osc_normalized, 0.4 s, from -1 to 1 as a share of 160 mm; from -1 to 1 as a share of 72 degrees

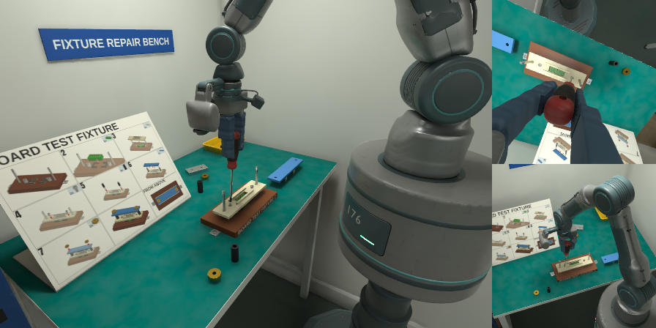R 425 -210 211, 1 0 -100, 72 69 1, 30. Base. Camera 589 408 483, -29 -85 -43, -95 32 0

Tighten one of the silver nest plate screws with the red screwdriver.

[-0.028, -0.009, 0.007, -0.004, 0.001, 0.641, 0.53, 0.000, 0.000, 0.000]
